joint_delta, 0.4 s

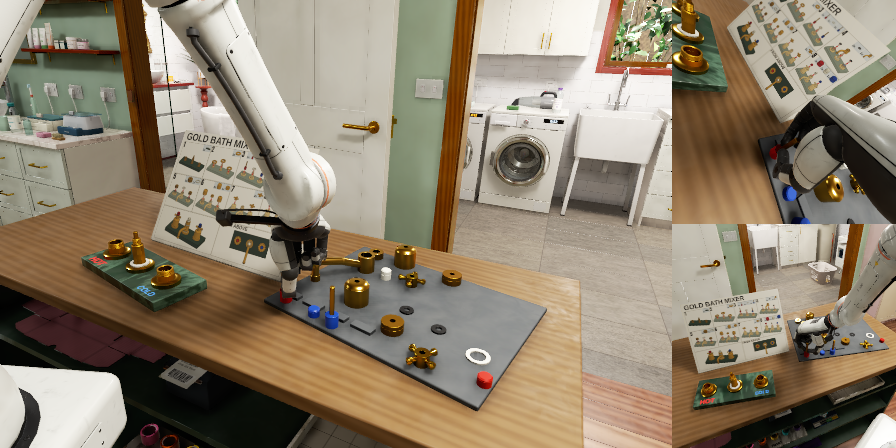R joints 38 26 122 76 33 -133, 550 -227 36, 5 1 -100, 98 18 5, 0, tips 24 51 154, 26 77 156, 9 61 104, -14 57 93, -30 56 84. Torso joints 547. Base. Camera -191 -369 464, 93 6 -36, 8 -100 2

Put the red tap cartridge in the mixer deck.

R499494500489500513500t501507497i501493497m500500492r500500493l501501494 B500500500
